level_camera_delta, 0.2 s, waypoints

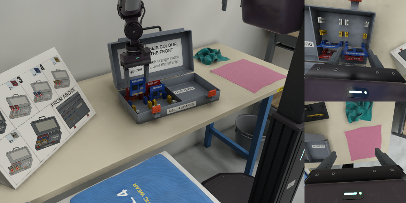R 385 309 1341, 0 100 0, 86 0 52, 110. L -61 517 975, 5 99 -9, -89 0 -46, 70. Base. Camera 638, 0 53 85, 100 0 0

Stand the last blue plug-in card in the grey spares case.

R501500500500500500500 L498514504500500500495 B500500500
